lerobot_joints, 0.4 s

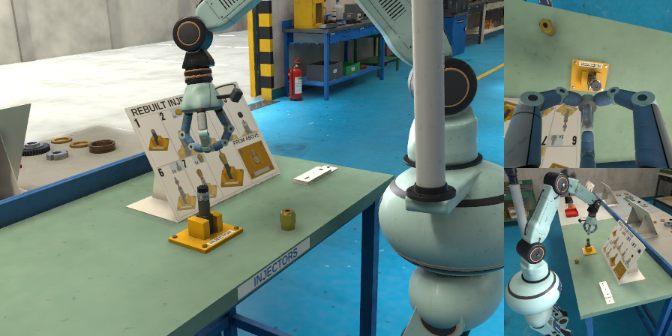R joints -34 27 96 10 58 -39, 383 320 1041, -18 11 -98, 38 92 4, 20, tips 0 -19 132, 16 8 132, -15 8 132. Torso joints 316. Base. Camera -399 1185 1382, 58 -75 -31, -80 -60 -4
{"j1.pos": -34.4, "j2.pos": 27.5, "j3.pos": 96.1, "j4.pos": 10.0, "j5.pos": 57.9, "j6.pos": -39.0, "grip.pos": 14, "thumb_x.pos": 0.0, "thumb_y.pos": -19.1, "thumb_z.pos": 131.8, "index_x.pos": 16.3, "index_y.pos": 8.5, "index_z.pos": 131.8, "middle_x.pos": -14.5, "middle_y.pos": 7.6, "middle_z.pos": 131.7, "t1.pos": 316.5, "forward.pos": 0.0, "left.pos": 0.0, "turn_left.pos": 0.0}

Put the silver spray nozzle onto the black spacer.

{"j1.pos": -42.0, "j2.pos": 30.0, "j3.pos": 98.8, "j4.pos": -2.8, "j5.pos": 47.4, "j6.pos": -49.6, "grip.pos": 4, "thumb_x.pos": 0.0, "thumb_y.pos": -14.8, "thumb_z.pos": 130.2, "index_x.pos": 10.9, "index_y.pos": 5.0, "index_z.pos": 128.7, "middle_x.pos": -8.5, "middle_y.pos": 4.7, "middle_z.pos": 128.6, "t1.pos": 316.5, "forward.pos": -0.1, "left.pos": 0.0, "turn_left.pos": 0.0}
